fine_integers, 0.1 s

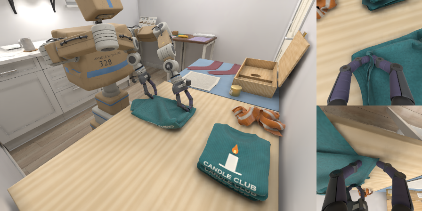R 377 32 17, 46 10 -88, -23 97 0, 35, tips 0 -26 146, 0 26 147. L 616 11 21, 58 -19 -79, -31 -95 0, 0, tips 0 11 144, 0 -5 142. Base. Camera 841 -574 468, -48 67 -57, 82 57 -1
37749,3184,1743,-3024,26319,709,3472,0,-2582,14568,0,2550,14655,61592,1080,2148,28458,-4479,9767,0,0,1065,14358,0,-550,14228,0,0,0

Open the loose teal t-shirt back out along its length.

37713,3244,1521,-3026,26329,716,3536,0,-2635,14586,0,2565,14651,61603,1065,2110,28457,-4477,9765,0,0,-1076,13180,0,2246,12506,-4,4,0
